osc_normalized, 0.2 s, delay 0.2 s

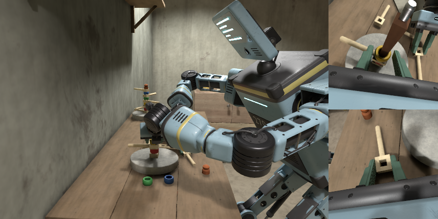R 430 -95 799, -2 75 -66, 100 3 0, 32. L 579 -29 885, -5 -76 -65, -100 6 1, 44. Base. Camera 705 884 1225, -17 -96 -23, -98 18 0

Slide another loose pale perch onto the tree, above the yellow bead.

[0.025, 0.013, 0.179, 0.019, 0.002, -0.028, 0.58, 0.027, 0.211, 0.064, 0.000, 0.000, 0.000, 0.02, 0.000, 0.000, 0.000]
